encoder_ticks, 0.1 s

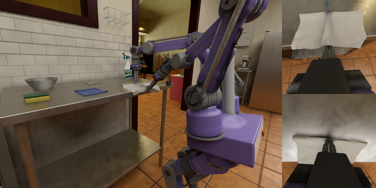R joints -25 27 89 -4 82 31, 491 70 929, -2 0 -100, -9 -100 0, 3. L joints -23 -29 113 -25 42 32, 328 85 911, 69 -2 -73, -3 -100 0, 2. Torso joints 236. Camera -283 774 1102, 69 -68 -25, -70 -71 2
1759,2359,3057,2008,2985,2398,3,1789,1713,3335,1758,2523,2416,2,236

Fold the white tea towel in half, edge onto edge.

1764,2373,3016,2022,3003,2391,1,1815,1717,3222,1863,2606,2310,5,236
